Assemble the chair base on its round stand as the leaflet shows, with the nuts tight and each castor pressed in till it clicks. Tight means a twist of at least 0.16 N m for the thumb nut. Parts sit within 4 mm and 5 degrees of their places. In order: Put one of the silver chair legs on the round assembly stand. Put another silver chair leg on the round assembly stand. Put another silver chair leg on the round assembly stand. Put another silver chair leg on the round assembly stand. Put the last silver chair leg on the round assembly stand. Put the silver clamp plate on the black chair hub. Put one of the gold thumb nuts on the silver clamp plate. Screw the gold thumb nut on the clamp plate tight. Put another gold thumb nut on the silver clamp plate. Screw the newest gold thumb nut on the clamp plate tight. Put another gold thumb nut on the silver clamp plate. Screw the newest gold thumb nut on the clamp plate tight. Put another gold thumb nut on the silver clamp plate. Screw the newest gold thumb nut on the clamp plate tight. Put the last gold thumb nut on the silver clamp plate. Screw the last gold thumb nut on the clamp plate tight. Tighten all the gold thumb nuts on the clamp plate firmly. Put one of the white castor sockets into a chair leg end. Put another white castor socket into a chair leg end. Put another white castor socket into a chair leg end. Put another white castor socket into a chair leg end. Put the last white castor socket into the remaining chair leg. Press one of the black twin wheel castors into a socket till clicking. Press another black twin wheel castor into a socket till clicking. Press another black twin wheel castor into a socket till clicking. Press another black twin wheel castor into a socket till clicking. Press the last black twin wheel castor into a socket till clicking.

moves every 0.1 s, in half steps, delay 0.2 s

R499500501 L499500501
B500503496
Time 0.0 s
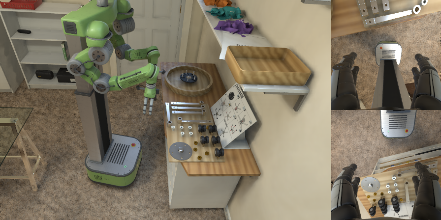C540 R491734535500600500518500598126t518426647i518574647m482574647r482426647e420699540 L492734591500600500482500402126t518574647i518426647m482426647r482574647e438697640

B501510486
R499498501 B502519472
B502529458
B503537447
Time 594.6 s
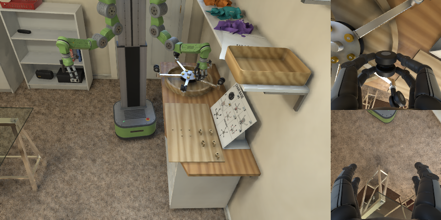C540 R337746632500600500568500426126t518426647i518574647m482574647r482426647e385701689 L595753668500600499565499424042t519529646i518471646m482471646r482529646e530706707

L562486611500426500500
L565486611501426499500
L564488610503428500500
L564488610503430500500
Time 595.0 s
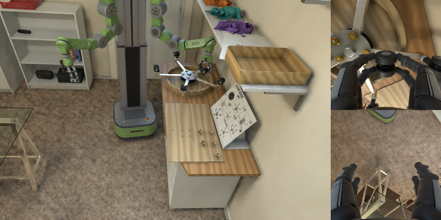C540 R337746632500600500568500426126t518426647i518574647m482574647r482426647e385701689 L607751689500600499593500463042t519529646i518471646m482471646r482529646e536706714

L562488611501432499500
L562488611501434499500
L559488611501438499500
L556488611501442499500
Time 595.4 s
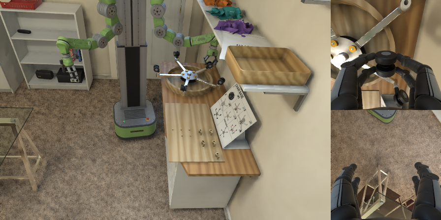C540 R337746632500600500568500426126t518426647i518574647m482574647r482426647e385701689 L623749716499600500598501521042t519529646i518471646m482471646r482529646e547703722

L554492608501444499500
L549496598500450497500
L536508572500462497500
L522518544501476499500
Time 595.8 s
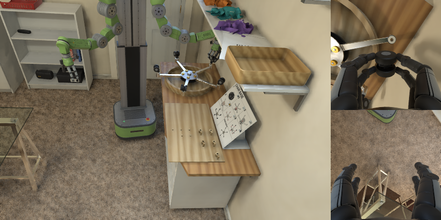C540 R337746632500600500568500426126t518426647i518574647m482574647r482426647e385701689 L633748736499600500584501554042t519529646i518471646m482471646r482529646e558698731

L509514520501490499500
L501504504
hold
L497498500
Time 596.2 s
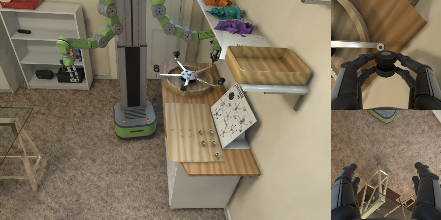C540 R337746632500600500568500426126t518426647i518574647m482574647r482426647e385701689 L637751743500600500577500563042t519529646i518471646m482471646r482529646e560697734

hold
hold
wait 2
L496496499
hold
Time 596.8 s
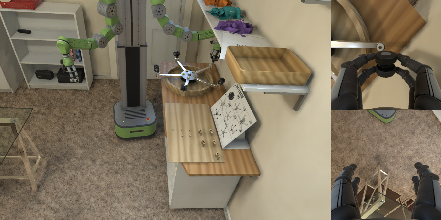C540 R337746632500600500568500426126t518426647i518574647m482574647r482426647e385701689 L637751742500600500578500563042t519529646i518471646m482471646r482529646e560697734

hold
hold
L489500509
L480504517
L480506520
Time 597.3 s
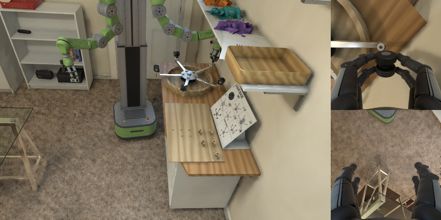C540 R337746632500600500568500426126t518426647i518574647m482574647r482426647e385701689 L636751742500600500578500563042t519529646i518471646m482471646r482529646e559698734

L482508516
L489504511
hold
hold
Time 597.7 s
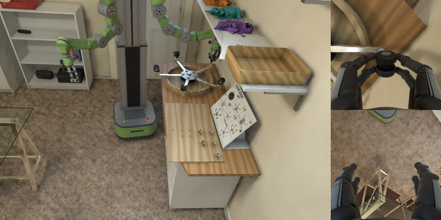C540 R337746632500600500568500426126t518426647i518574647m482574647r482426647e385701689 L632753746500600500578500563042t519529646i518471646m482471646r482529646e557700735

L497498500
hold
hold
L499502501
L499506501
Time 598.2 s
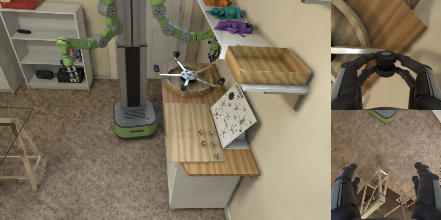C540 R337746632500600500568500426126t518426647i518574647m482574647r482426647e385701689 L632753746500600500578500563042t519529646i518471646m482471646r482529646e556700735

L499508501
L497510500
L497508500
hold
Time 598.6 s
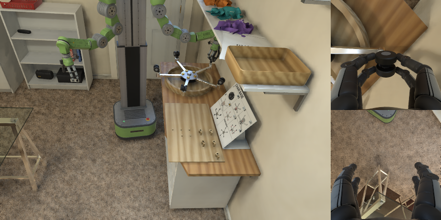C540 R337746632500600500568500426126t518426647i518574647m482574647r482426647e385701689 L632755746500600500578500563042t519529646i518471646m482471646r482529646e556701735

hold
hold
L497508500
L497522500
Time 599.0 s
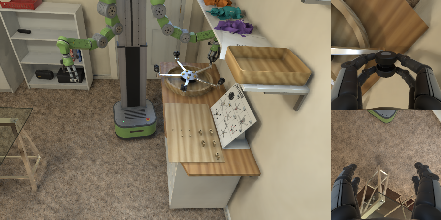C540 R337746632500600500568500426126t518426647i518574647m482574647r482426647e385701689 L633756746500600500578500563042t519529646i518471646m482471646r482529646e556701735

L497524500
L497522500i501546476m501546476r501454477
L494526500i501547476m501547476r501454477
L494534500t499467486i501547476m501547475r501453476
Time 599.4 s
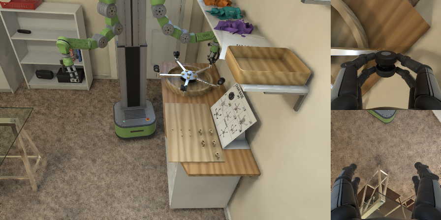C540 R337746632500600500568500426126t518426647i518574647m482574647r482426647e385701689 L633759746501600500578499563042t519529646i518471646m482471646r482529646e557701735

Lt500466485i500547475
L496532499t500465485i500548475m500548475r500452475
Lt500465484i500548474m500549474r500452474
hold
Lt500472489i500539483m500539483r500461483
L496524499t500490498i500515497m500515497r500486497
L496516499t500501500i500500501m500500501r500500501
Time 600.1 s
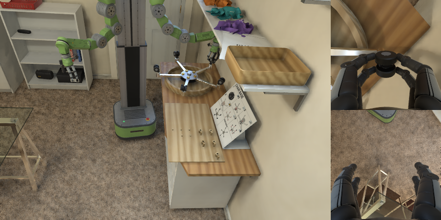C540 R336747632500600500568500426126t518426647i518574647m482574647r482426647e385701689 L633759746502600500578499563042t519529645i518471645m482471646r482529646e557701736

L496506499t500501500i500499500m500499500r500501500
L496498499t500501500i500499500m500498500r500501500
L497496500t500501500i500498500m500498500r500501500
Lt500505500i500494500m500494500r500504500
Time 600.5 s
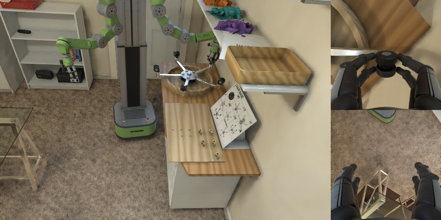C540 R337746632500600500568500426126t518426647i518574647m482574647r482426647e385701689 L633759746500600500578500563047t519532646i518469646m482469646r482533646e556702735

L496494501t500510500i500489500m500491500r500509500
L496488501i500491500
L497472500t500504500i500495500r500505500
L496452499500498500500t500500501
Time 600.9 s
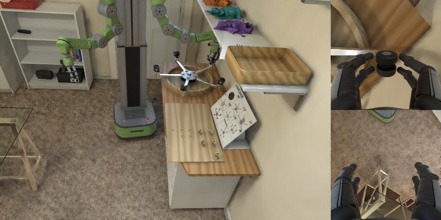C540 R337746632500600500568500426126t518426647i518574647m482574647r482426647e385701689 L632758746500600500578500563064t519541646i518460646m482461646r482539646e556701735

L490434487500482500500
L480428469500462500500
L465444444499436501500
L455462423499416501500
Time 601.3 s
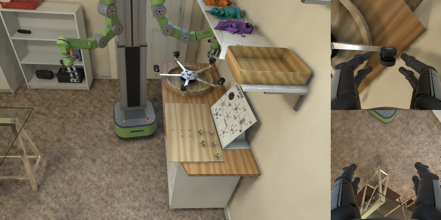C540 R337746632500600500568500426126t518426647i518574647m482574647r482426647e385701689 L630745743501600500568499573065t519541647i518459646m482460646r482541646e555699734

L451472416500406503500
L451476416500402503500
L454476419499402501500
L455476423499404501500
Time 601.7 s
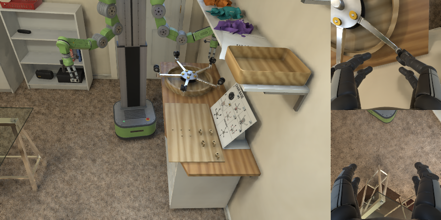C540 R337746632500600500568500426126t518426647i518574647m482574647r482426647e385701689 L621738725501600501507499600065t519541647i518459646m482460646r482541646e548703726

L457474427499404501500
L457474430499404501500
L461478434499408501500
L464484440499416501500
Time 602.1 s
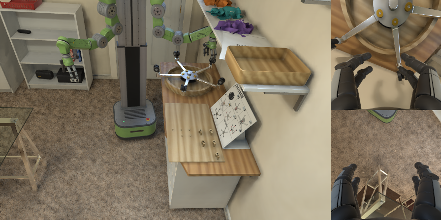C540 R337746632500600500568500426126t518426647i518574647m482574647r482426647e385701689 L611733708501600501439500580065t519541647i518459646m482460646r482541646e540699720

L473494454499432501500
L480504469499450501500
L490506485497474500500
L496502496
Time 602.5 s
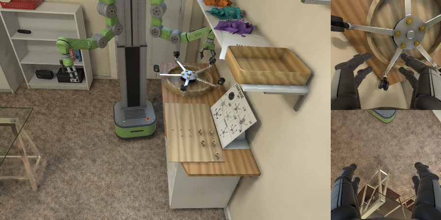C540 R337746632500600500568500426126t518426647i518574647m482574647r482426647e385701689 L605731697500600501407500536065t519541647i518459646m482460646r482541646e536697717

L499500501499500501500
hold
Le484460504
L499498501
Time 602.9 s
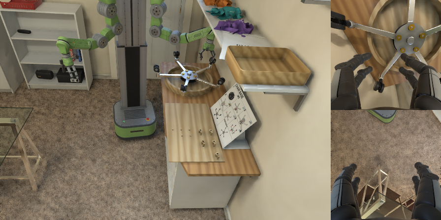C540 R337746632500600500568500426126t518426647i518574647m482574647r482426647e385701689 L605732697500600500406500535065t519541647i518459646m482460646r482541646e536697717

hold
hold
hold
hold
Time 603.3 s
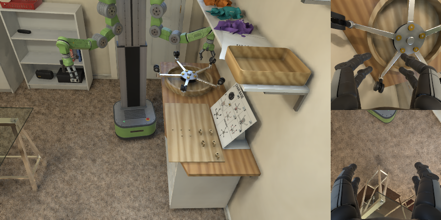C540 R337746632500600500568500426126t518426647i518574647m482574647r482426647e385701689 L605732697500600500407500536065t519541647i518459646m482460646r482541646e536697716

hold
L500500503
hold
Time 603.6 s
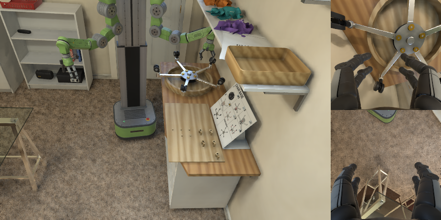C540 R337746632500600500568500426126t518426647i518574647m482574647r482426647e385701689 L605732697500600500407500536065t519541647i518459646m482460646r482541646e536697717

hold
hold
hold
hold
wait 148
done
